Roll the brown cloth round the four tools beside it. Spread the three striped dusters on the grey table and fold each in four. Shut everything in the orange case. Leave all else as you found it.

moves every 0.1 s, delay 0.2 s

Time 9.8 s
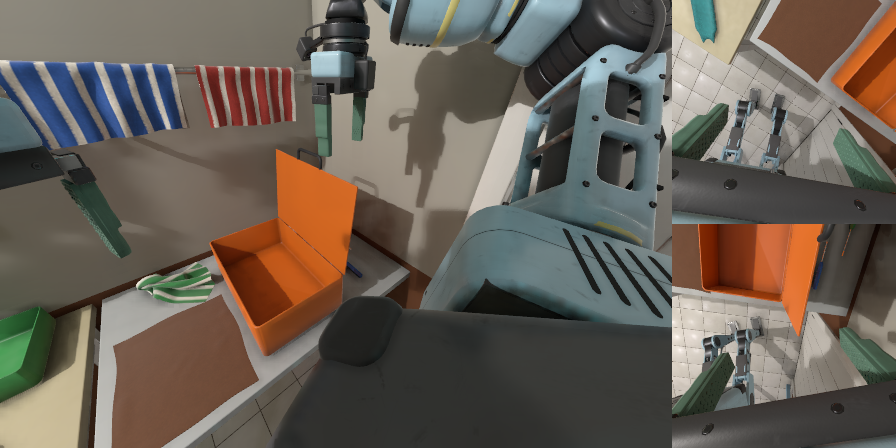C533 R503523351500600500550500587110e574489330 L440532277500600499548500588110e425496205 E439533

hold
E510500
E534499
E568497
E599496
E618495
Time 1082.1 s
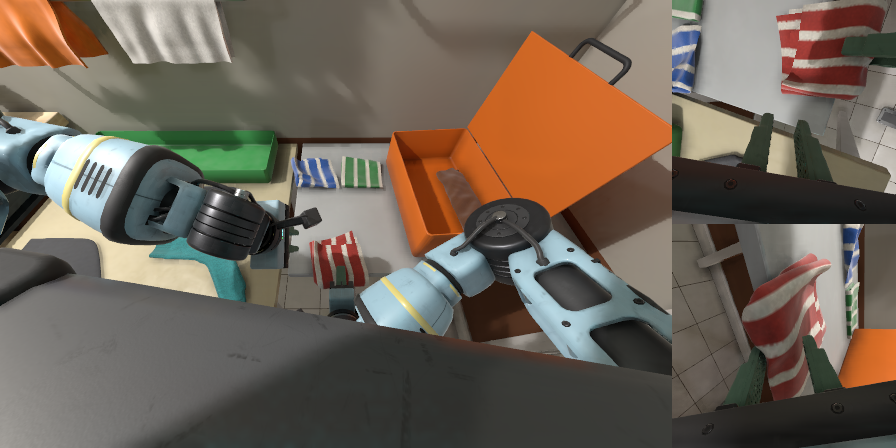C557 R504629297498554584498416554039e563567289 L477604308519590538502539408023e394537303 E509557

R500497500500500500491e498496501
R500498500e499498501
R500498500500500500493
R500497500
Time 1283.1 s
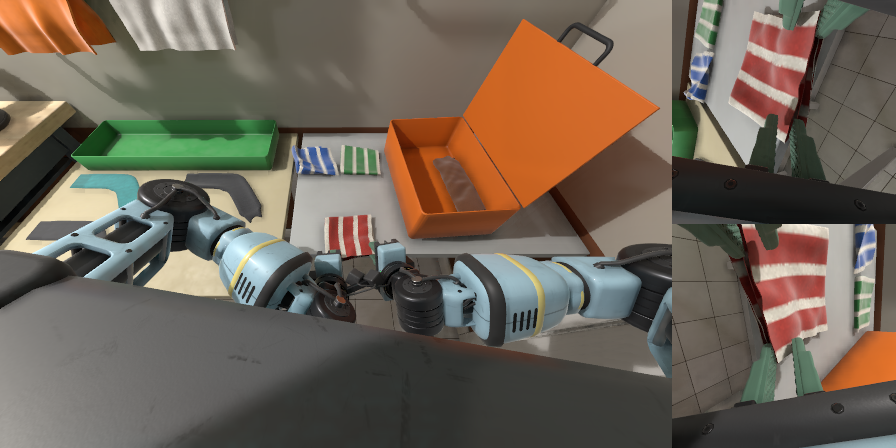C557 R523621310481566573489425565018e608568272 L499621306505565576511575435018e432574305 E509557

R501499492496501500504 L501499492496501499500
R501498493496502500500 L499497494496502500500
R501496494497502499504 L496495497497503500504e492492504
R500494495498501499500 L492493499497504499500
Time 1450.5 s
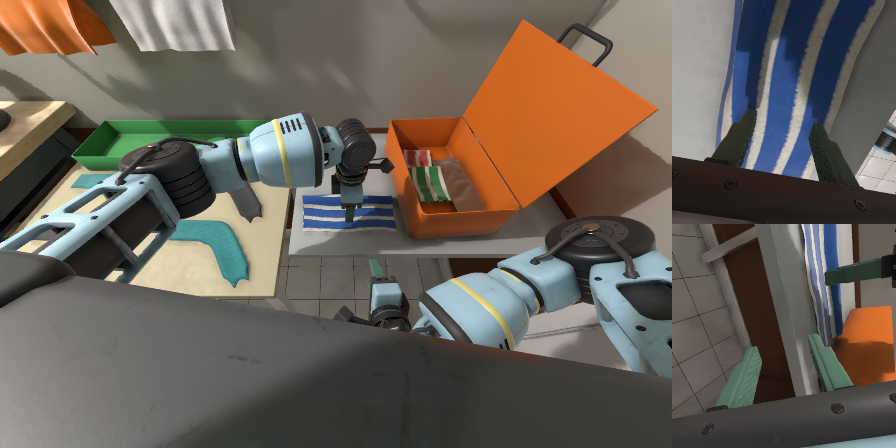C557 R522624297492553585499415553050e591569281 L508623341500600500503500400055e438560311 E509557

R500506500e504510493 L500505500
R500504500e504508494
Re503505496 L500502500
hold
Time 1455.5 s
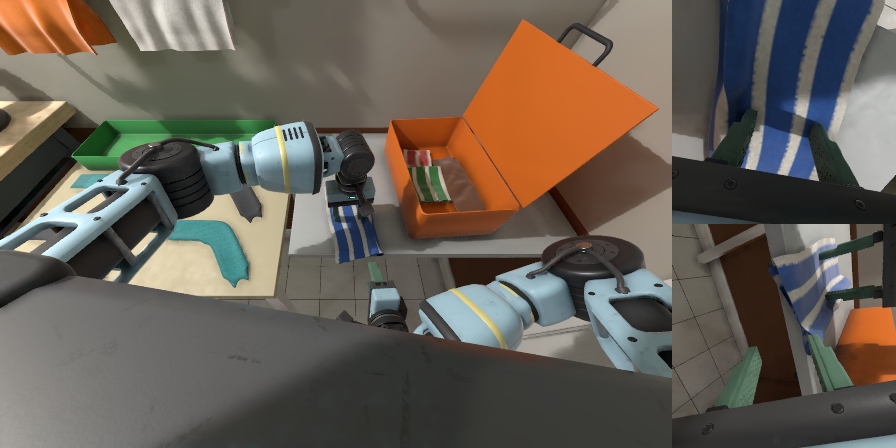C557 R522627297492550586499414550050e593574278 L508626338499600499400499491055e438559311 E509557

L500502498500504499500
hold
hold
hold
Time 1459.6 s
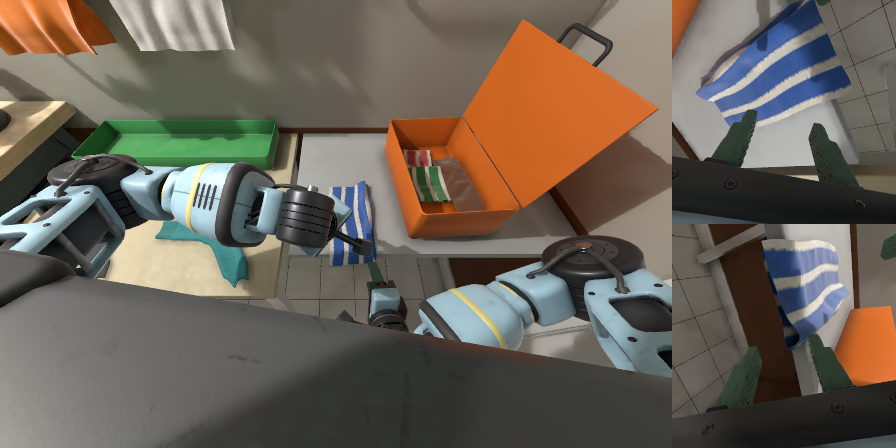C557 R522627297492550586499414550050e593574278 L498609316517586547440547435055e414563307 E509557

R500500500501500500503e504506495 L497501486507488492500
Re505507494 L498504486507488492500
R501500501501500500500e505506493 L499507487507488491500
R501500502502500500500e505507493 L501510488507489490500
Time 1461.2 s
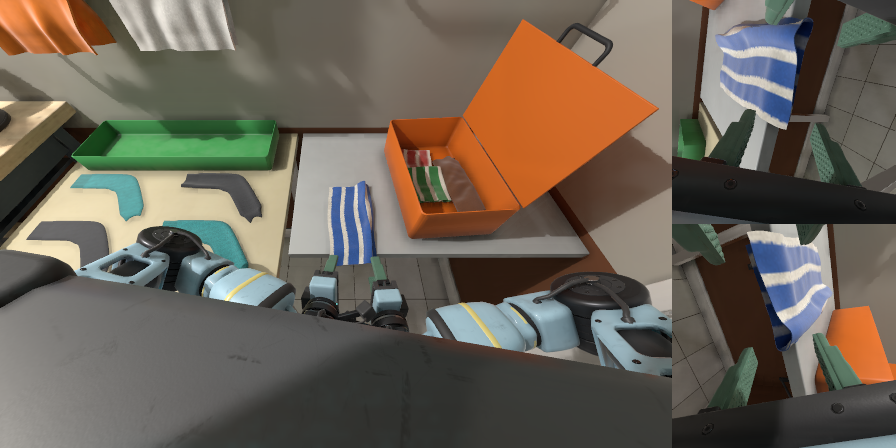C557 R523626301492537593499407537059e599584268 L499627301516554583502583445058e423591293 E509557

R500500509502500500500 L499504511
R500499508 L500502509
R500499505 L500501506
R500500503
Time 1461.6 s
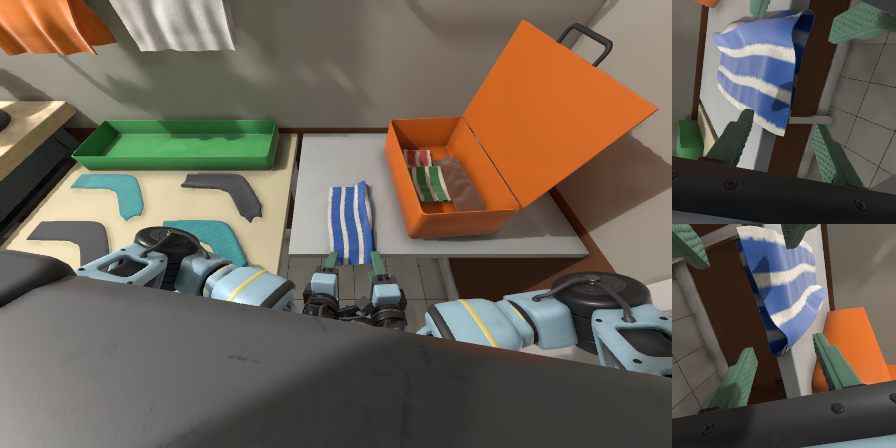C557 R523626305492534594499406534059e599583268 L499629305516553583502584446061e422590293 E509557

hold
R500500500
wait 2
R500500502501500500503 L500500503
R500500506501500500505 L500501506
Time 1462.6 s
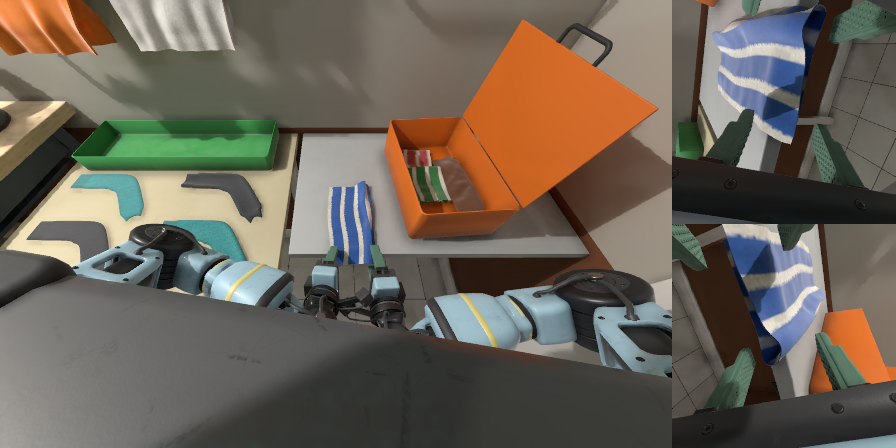C557 R523626309492534594499406534064e599582269 L499629310516553583501584446058e421588294 E509557

R500498505 L500497505
R500497502500500500485 L500495501500500500492
R500497499 L500494498
R500496498500500500491 L500495497500501500492
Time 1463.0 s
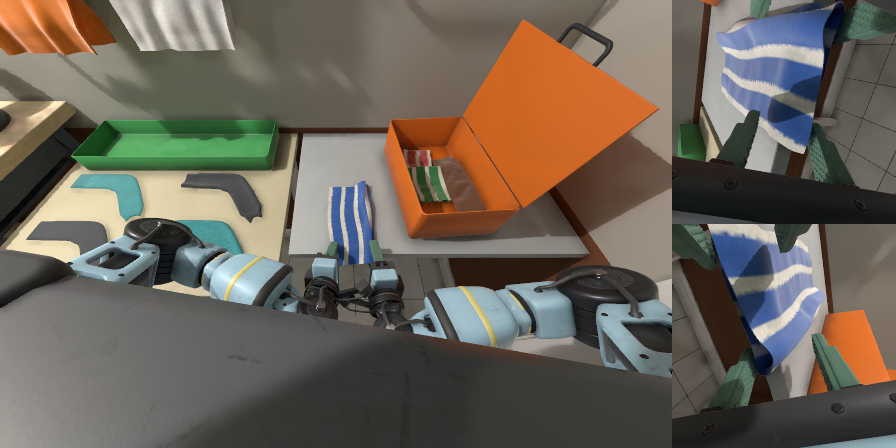C557 R523626312492534594500406534048e599581270 L499628312516553583501584446042e420587295 E509557

R500496498e500496503 L500495497
R500497498500500499491 L500496497500500500492
R500498497 L500496497
R500499497500500500490 L500497496500500500491
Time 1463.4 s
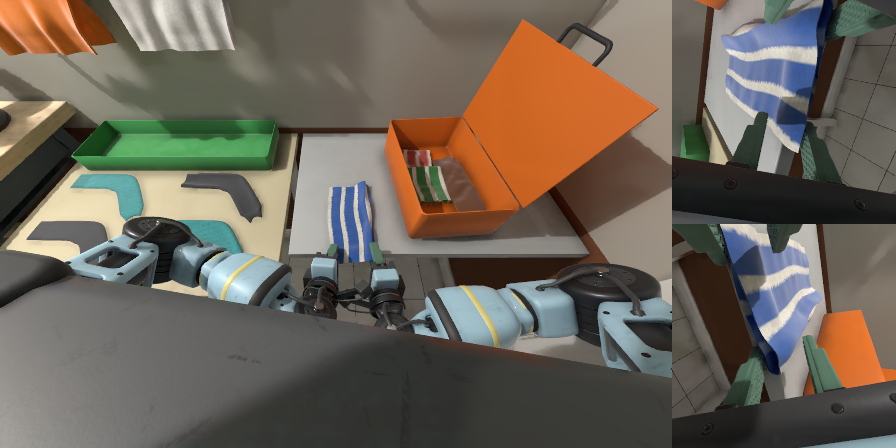C557 R523624311492534594499406534030e599580271 L499626311517553583501584446026e420587296 E509557

R500500497 L500498497
R500501498500500500490 L501499497500500500494
R500501498500500500490 L501499497
R500501498500500500503 L500500498
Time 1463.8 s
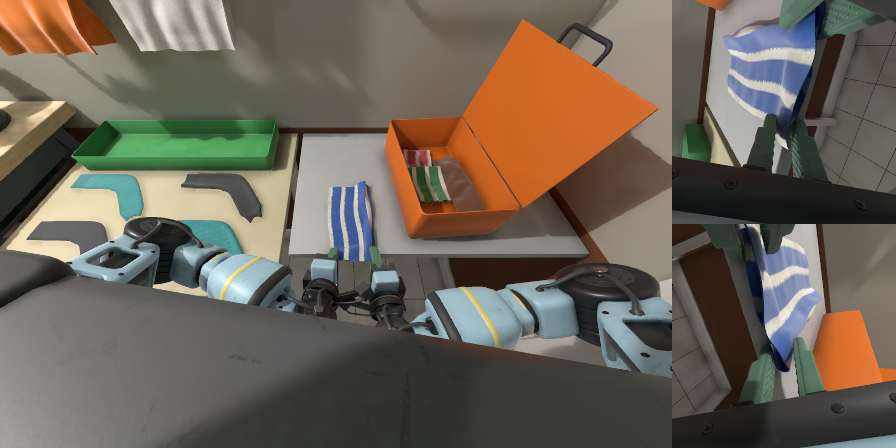C557 R523624310492534594499406534011e599581270 L499625310517553583501584446011e421587295 E509557

R500501499
hold
R500500500500500500496 L500500500500500500497
R500500500 L500500499
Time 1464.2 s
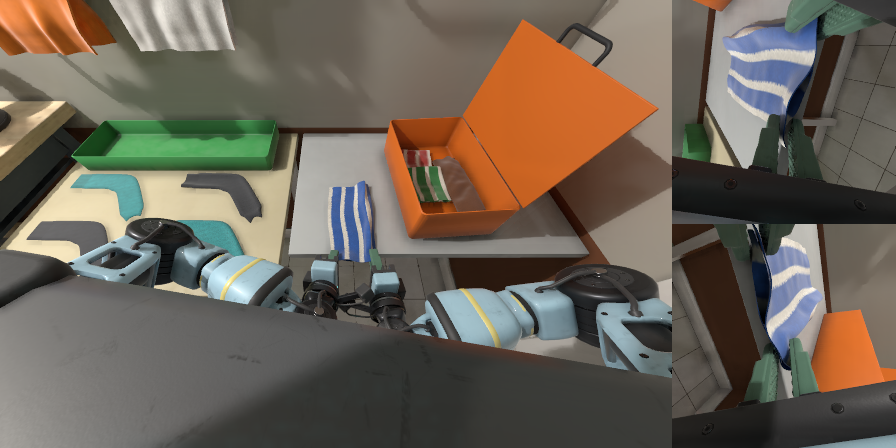C557 R523624309492534594499406534014e599581270 L499625309517553583501584446011e421587295 E509557

R500501500 L500500499500500500503
hold
hold
L500500500500500500497
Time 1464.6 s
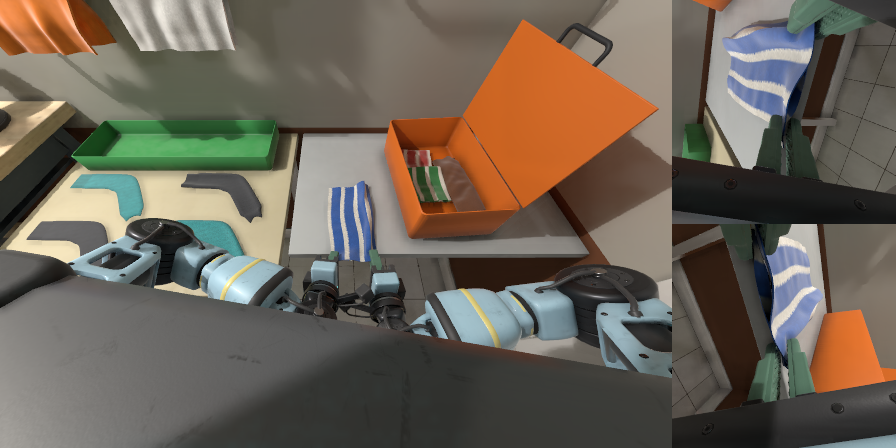C557 R523625309492534594499406534009e599581270 L499625309517553583501584446010e421587295 E509557

hold
hold
L500500500500500500505
hold
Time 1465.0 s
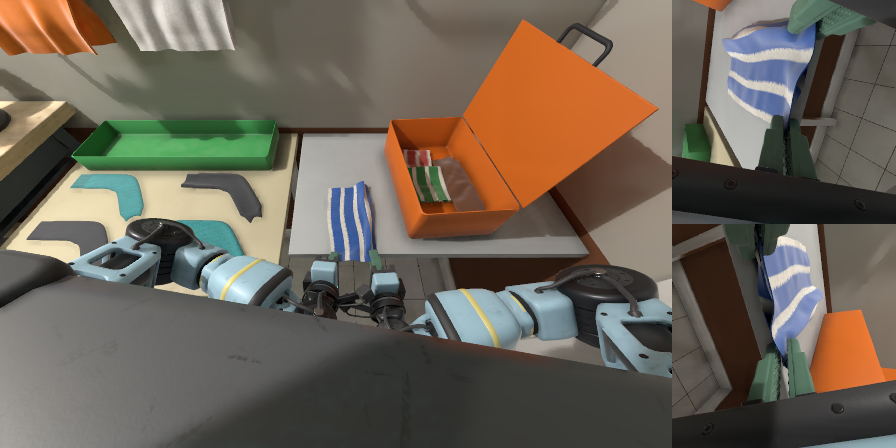C557 R523625309492534594499406534009e599581270 L499625309517553583501584446004e421587295 E509557

hold
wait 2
R500500500500500500495 L500501500500500500495
R500501500500500500495
L500502499
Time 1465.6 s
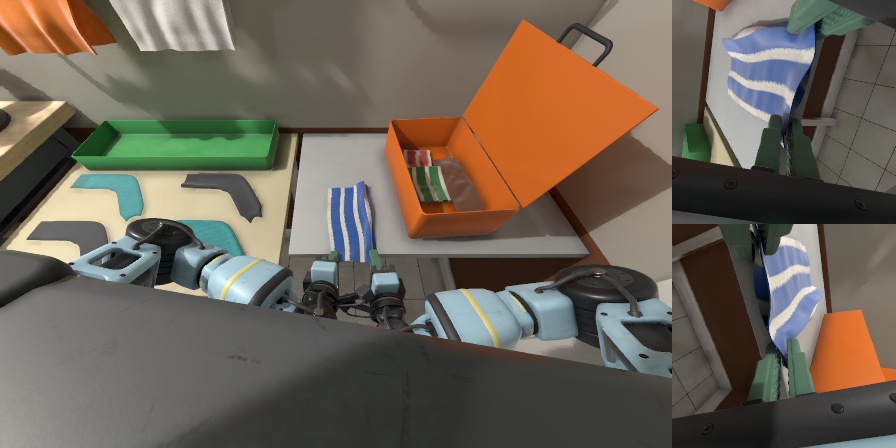C557 R523625309492534594499406534009e599581270 L499625309517553583501584446008e421587295 E509557

R500502500
hold
R500501500 L499501500499499500500
R500501500500500501490
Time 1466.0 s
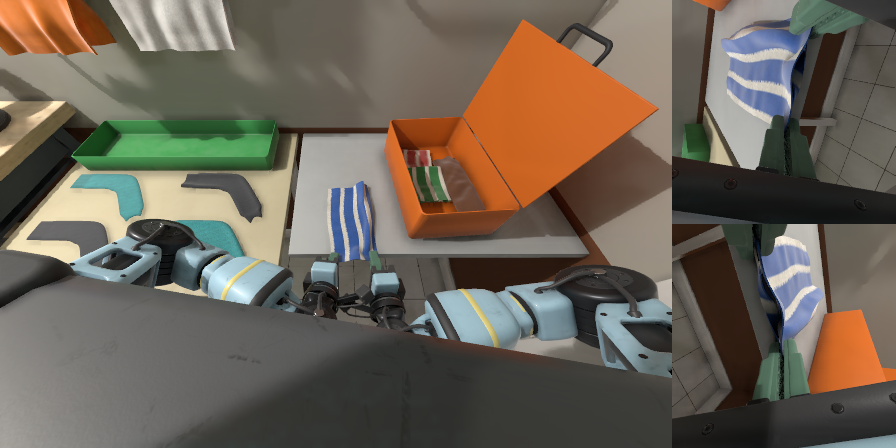C557 R523625309492534594499406534003e599582270 L499625309517553583501584446004e421588295 E509557

L500501500500500500500
hold
hold
hold
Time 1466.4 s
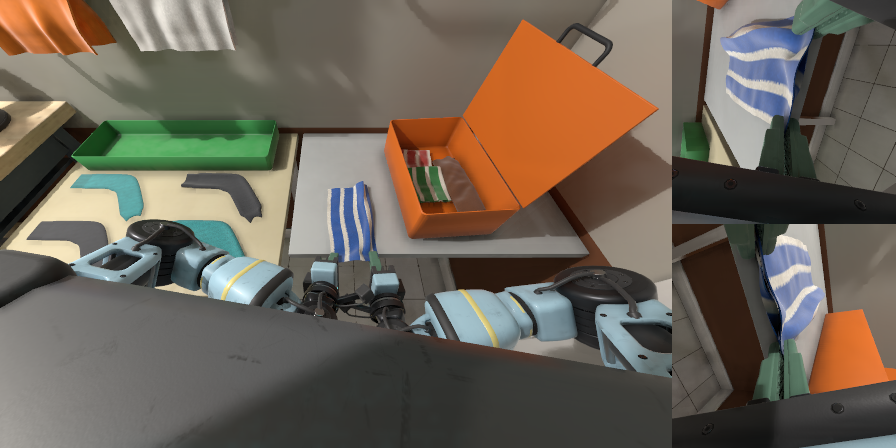C557 R523625309492534594500406534003e599582270 L499625309516553583502584446004e421588295 E509557

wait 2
R500498500498500500500 L500499500
R500495500495500500500 L500496500499500500500
R500491501492500499500 L499492501498500500500
R500489502489500499500 L499488502498500500500
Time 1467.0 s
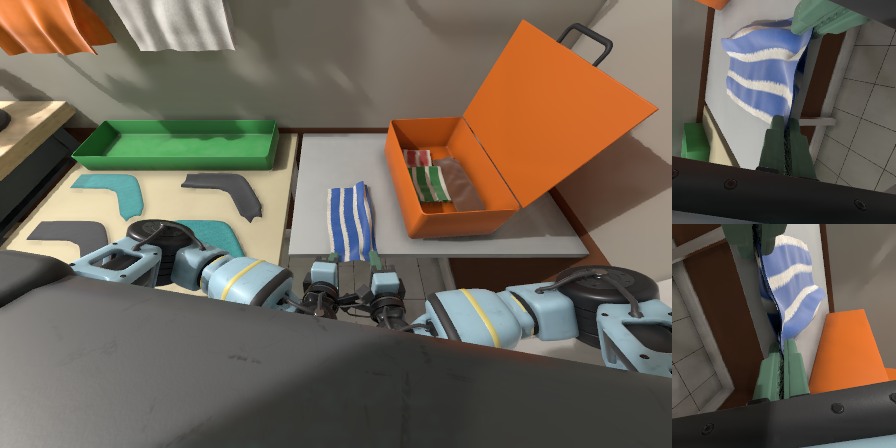C557 R523624309492537592500407538003e599581270 L499625309516553583501584446003e421588295 E509557

R500487502487500500500e506482509 L499485503497500500500e499492507
R501484502486500500500 L499484503496500500500e500490507
R501481501485500500500 L500481503493500500500
R500477501484500500500 L500477502490499500500
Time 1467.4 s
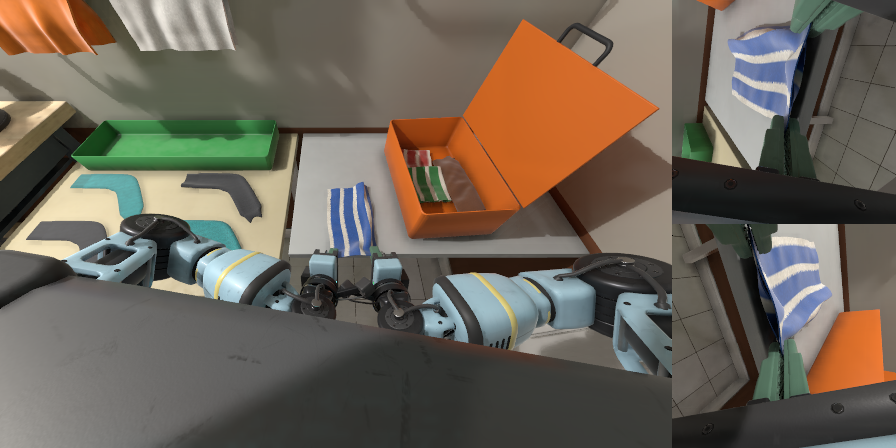C557 R523618310492553584499415553003e602574273 L499619310517557580501581442003e420584297 E509557

R500474501484500499500 L499473501488500500500
R500471502484500499500 L499471501486500500500
R500469501484500500500e501471511 L499469502485500500500e500483510
R500469501484501500500e500471510 L500469501485500500500e501482512
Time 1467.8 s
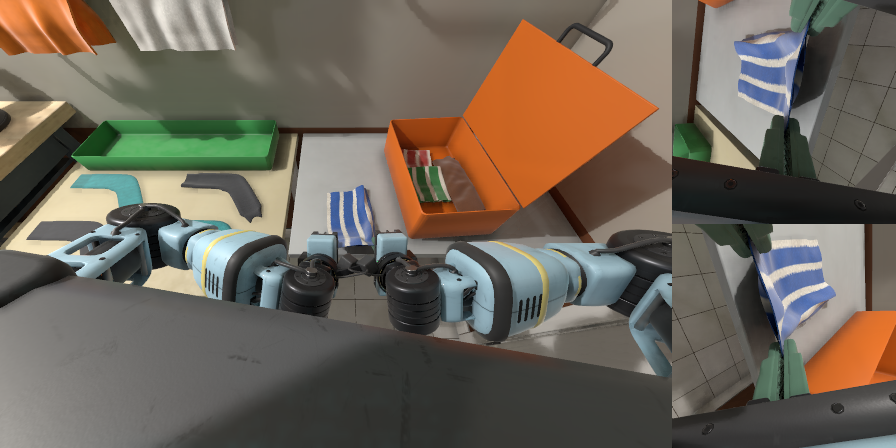C557 R523607310492571570498430571003e603564277 L499607310517570569502570429003e419579300 E509557

R500469499485500500500e499474509 L500468500486500500500e502474514
R500467498486500500500e499475507 L500467499486500500500e502464517
R500466497487500500500e498475507 L500466498487500500500e500457517
R500465497488500500500 L500466497487500500500e498455515
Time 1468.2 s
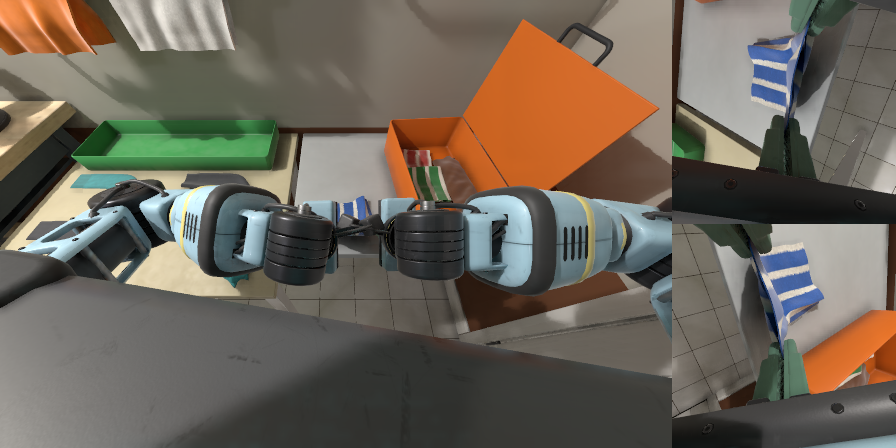C557 R523593310493584553498447585003e603552281 L499594311517583553502554416003e420568306 E509557

R500466496488500500500 L499467496488500500500e497455512
R500467495488500500500 L500467496489500500500e496455509
R500468495490500500500 L500468495490500500500e496455506
R500469494491500500500e496474503 L500469494491500500500e495458503
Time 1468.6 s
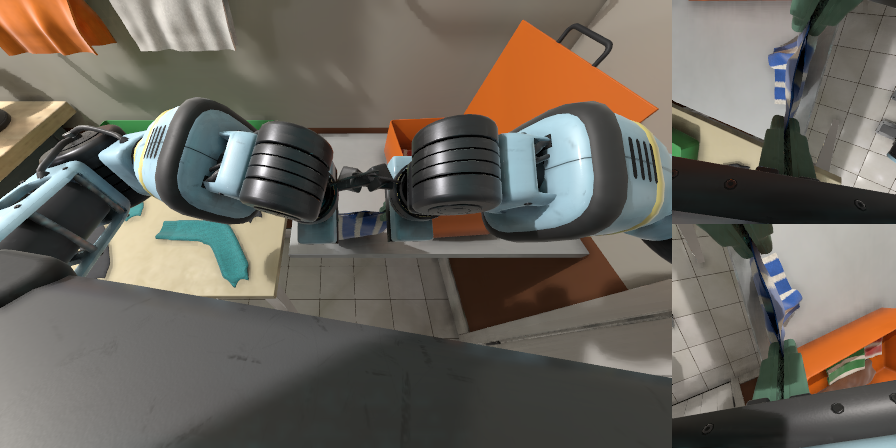C557 R523579309493592537498462593003e602542283 L499579309517591538502538408003e419548312 E509557

R500473492492500499500e498470501 L499472492491500500500e497469501
R500476491493500500500e498475500 L500476490492500500500e499474500
R500484487494500500500e499486500 L500485487494500500500e499478499
R500492485496500500500e501487498 L501493485496500500500e501486500
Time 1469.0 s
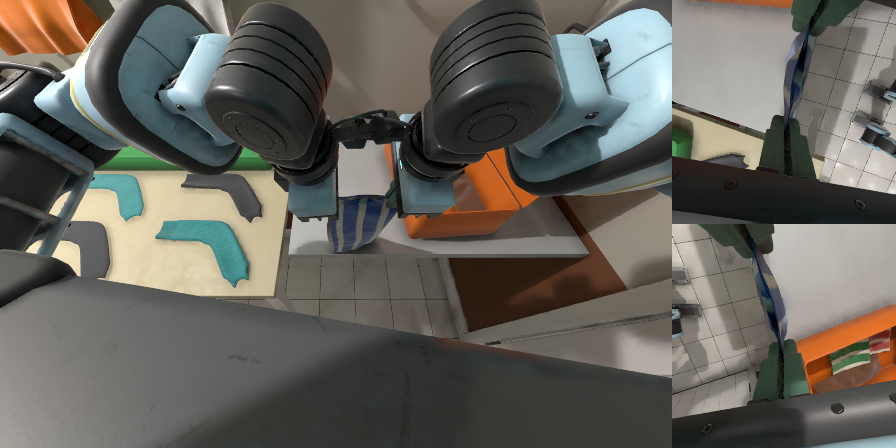C557 R523567306493596526498473596003e601531284 L499567306517595526502526404003e418533312 E509557

R500503486e503489497 L500503486
R501512490498500500500e504496497 L500512489498500500500
R500518494 L500518493
R500522497 L500523497
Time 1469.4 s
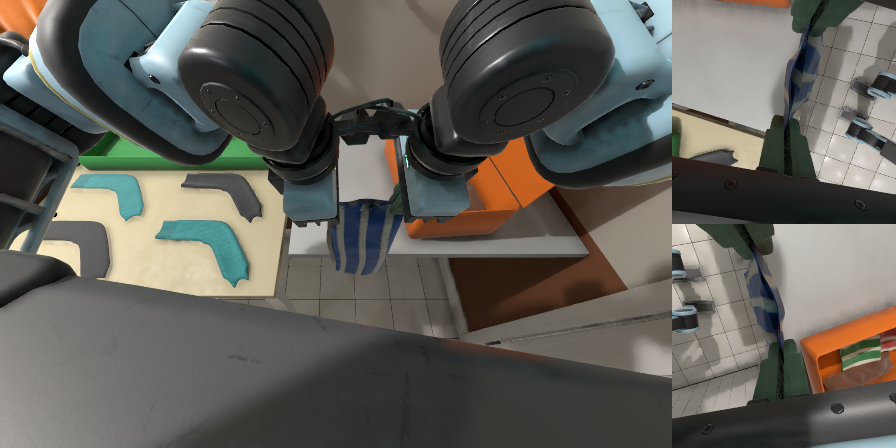C557 R523567300494597522498477597003e602528283 L499567301518596522503522403003e418531313 E509557

R500524499 L500523500
R500523502 L500522502
R501520506 L500519506
R500516511499500500500 L500516511499500500500
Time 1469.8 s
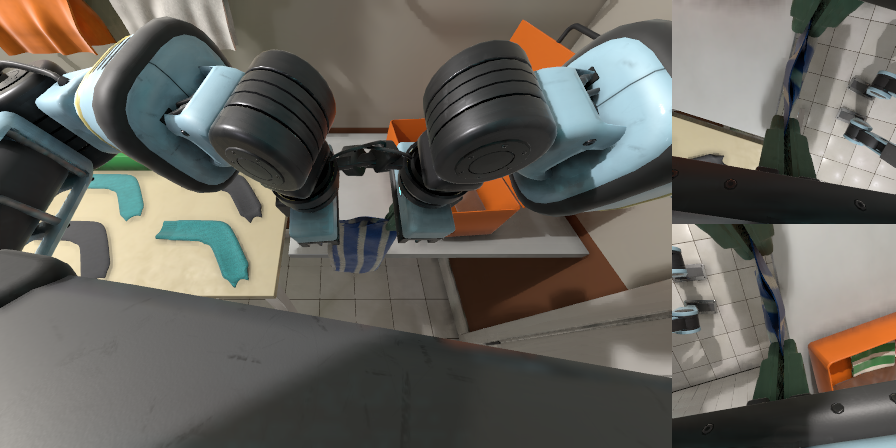C557 R523577299493597522498478598003e602533283 L499577300517596522503522402003e418537313 E509557

R500512516498500500500 L500513515498500500500
R500510519498500500500 L499511519498500500500
R500510519498500500500 L499510520498500500500
R499510519498500500500 L499510520498500500500
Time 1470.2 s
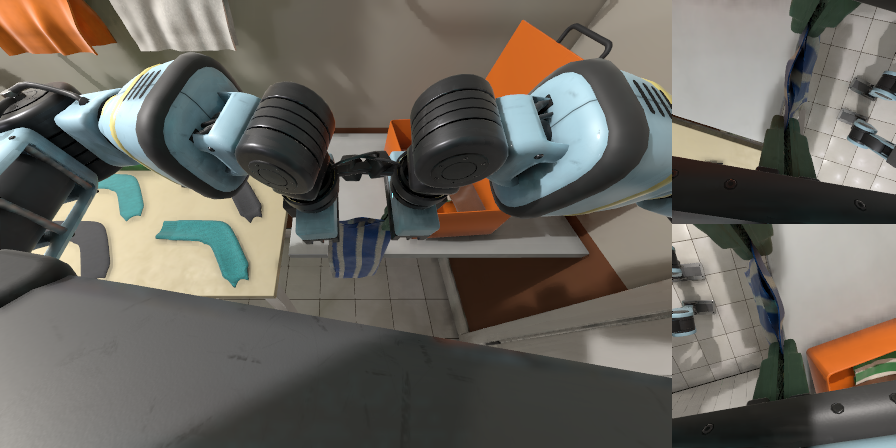C557 R523583306493598519498480598003e602537283 L499583306517597520503519402003e415541312 E509557

R499510520497500500500 L500510521498500500500
R500511521497500500500 L499510522497500500500
R500512521497500500500 L499510522497500499500
R500511521498500500500 L500510521498500499500e498511498
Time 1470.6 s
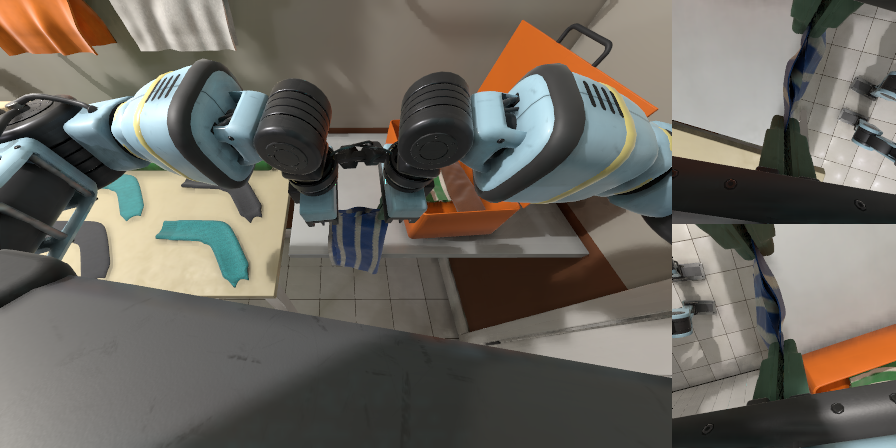C557 R523587315493599515498484599003e599540285 L498587315517597516502515401003e413544311 E509557

R499510521498500500500 L500511521498500500500
R500510521 L500510521
R500510521499500500500 L499510521499500500500
R500509520 L499509521
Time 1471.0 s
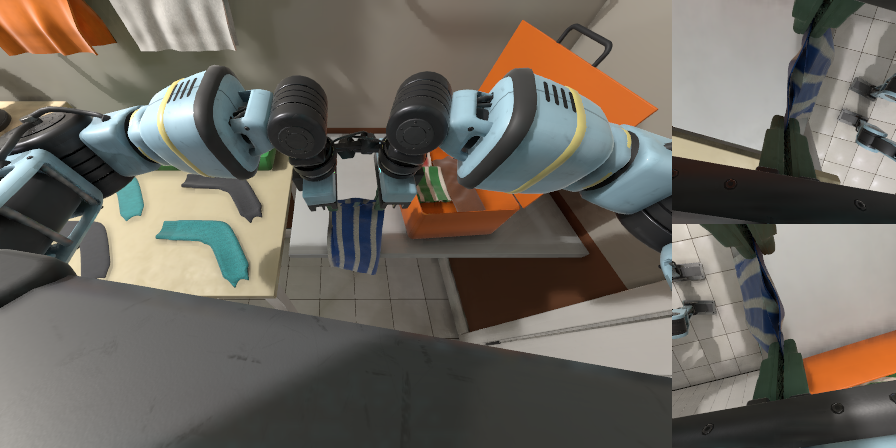C557 R523592324493599512497487599003e596543286 L498592324518598513502512401003e413548310 E509557

R499508520 L499508521
R499508520 L500508520
R500508519 L500508519
R500507518 L499507518
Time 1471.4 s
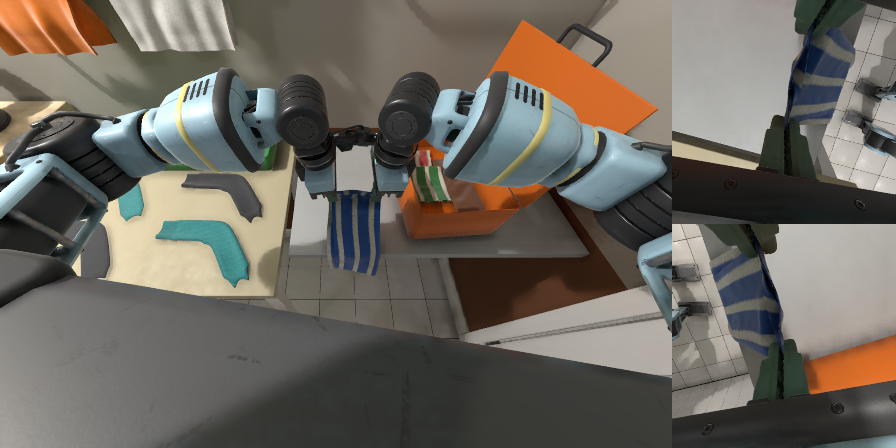C557 R522595333494599512498488599003e592544288 L498596333518598512502512401003e414550310 E509557

R500505516 L499505517501500500500
R500504515501500500500 L500504516
R500504515 L500504514501500500500
R500504514 L500503513501500500500
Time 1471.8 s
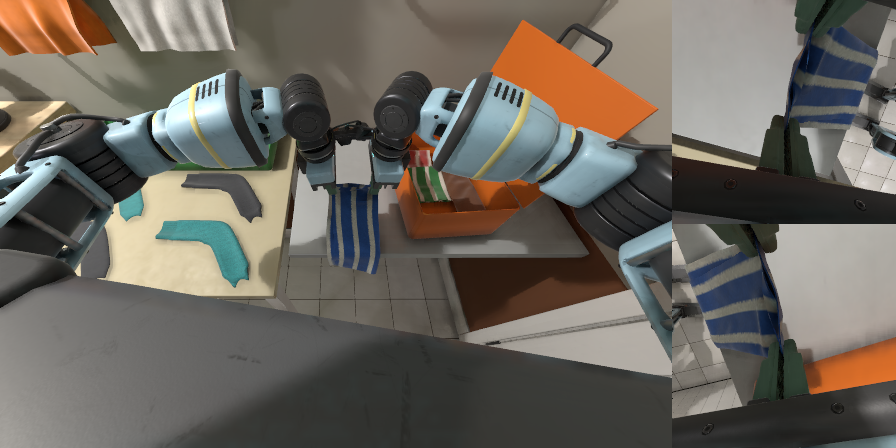C557 R522598340494599513497487599003e588546289 L498598341518598513502513401003e416551311 E509557

R500503510501500500500 L499502511
R499501506 L499501507
R500500503 L500501503
R500500501
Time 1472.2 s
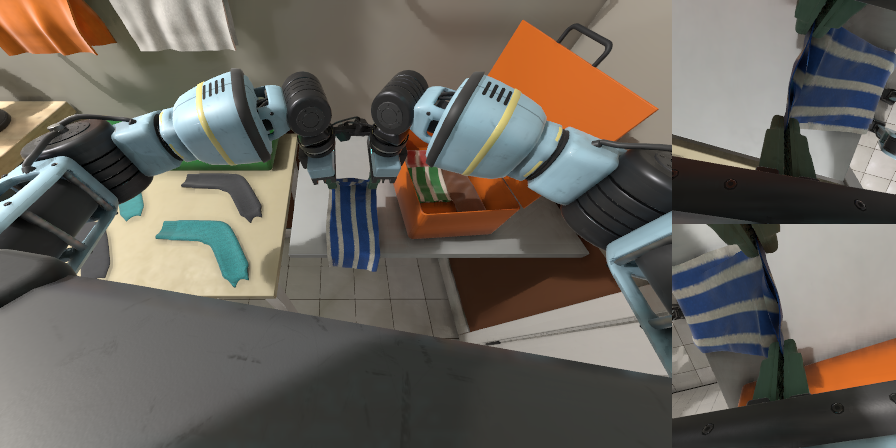C557 R522599345494599514497486599003e586546290 L498599345518597513502513401003e417551311 E509557

hold
hold
hold
hold
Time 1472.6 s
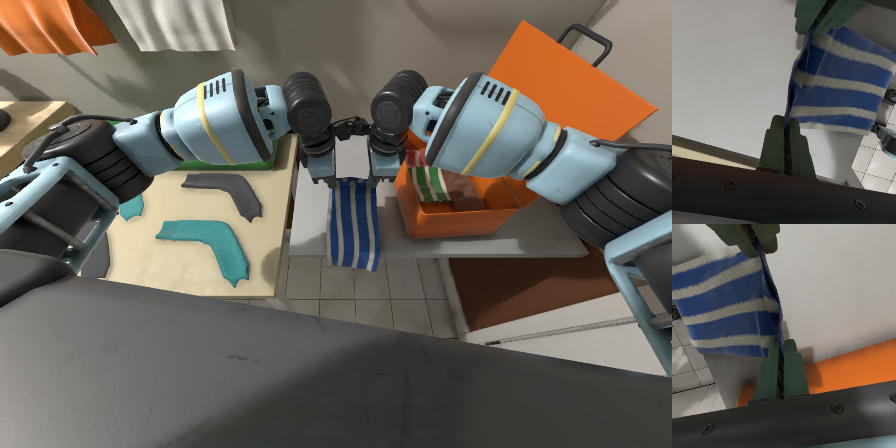C557 R522599345494599514497486599003e585546290 L498600346518597514502513401003e417551311 E509557

hold
hold
hold
R500500501 L500500501501499500500
R500500503500499500500 L500500501501498500500
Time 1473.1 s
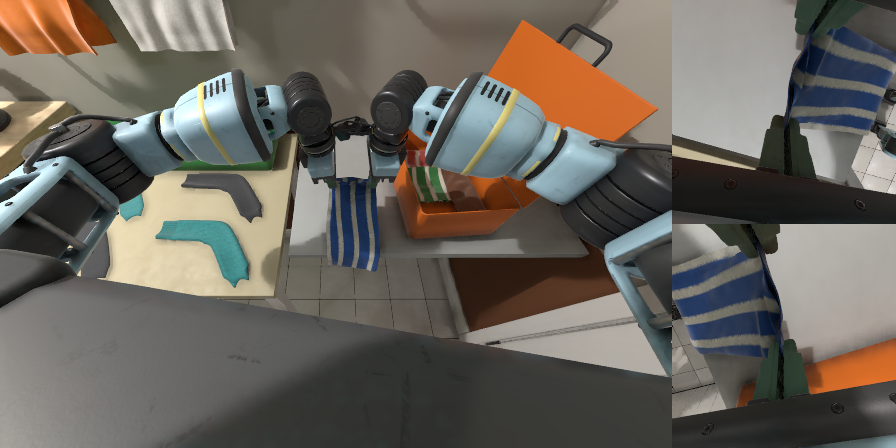C557 R522599345494599514497486599003e585546290 L498600346518597514502513401003e417551311 E509557

R500501505500497500500 L500500502500497500500
R500501507500496500500 L501500503500496500500
R500501508501495500500 L501500504501496500500
R500501507501495500500 L500500504501496500500
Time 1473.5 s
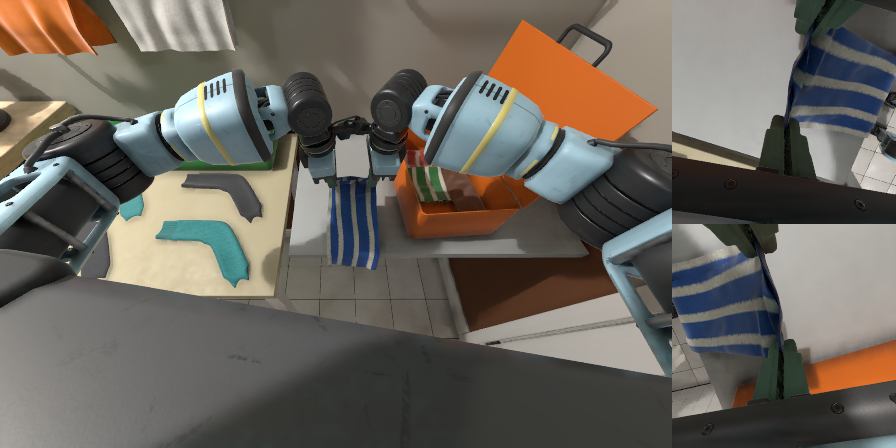C557 R522600347493599514494486599003e584546290 L498600346517597515507514401003e417551311 E509557

R500501507501496500500 L500500504501495500500
R500501507500496500500 L500500504501495500500e502496502
R500500506500497500500
R500500504500498500500 L500500501500498500500
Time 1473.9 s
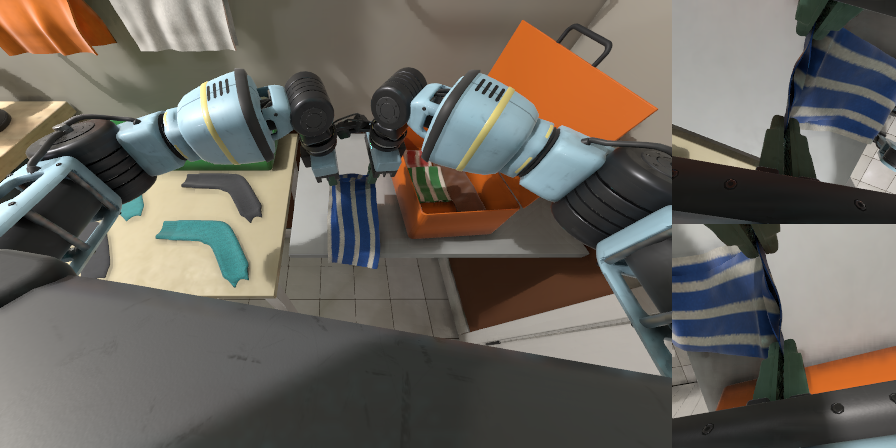C557 R522600351492599514487485598003e583546291 L498599348516597518513516402003e418550311 E509557

L500500501
hold
hold
hold
